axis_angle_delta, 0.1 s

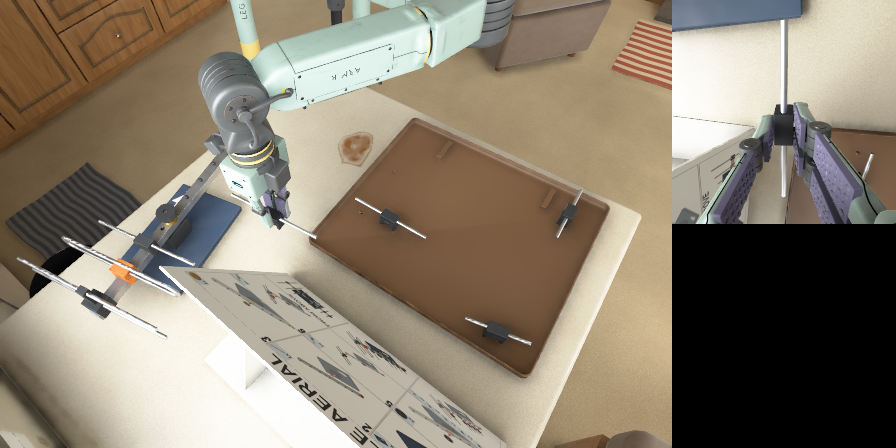R 633 -175 102, 0 1 -100, -69 73 0, 17. Base. Camera 1043 -150 671, -53 10 -84, 26 97 -4

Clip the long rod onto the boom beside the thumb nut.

position: -3.2 -4.6 0.8; rotation: 0.00 0.00 1.00 2.0; gripper: 0.8
base: 0.0 0.0 0.0
